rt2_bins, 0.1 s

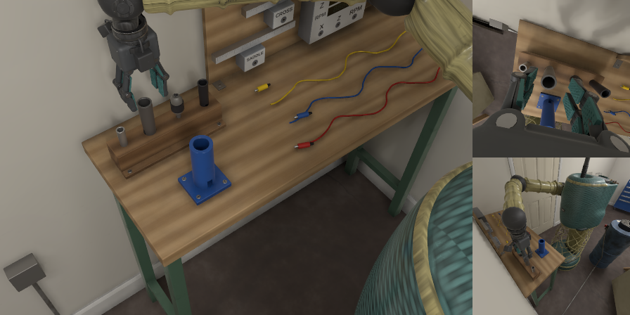R 689 341 179, 0 -1 -100, 29 -96 1, 60. Camera -87 403 920, 58 -20 -79, -32 -95 0

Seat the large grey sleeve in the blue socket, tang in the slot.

0 127 129 123 128 128 128 119
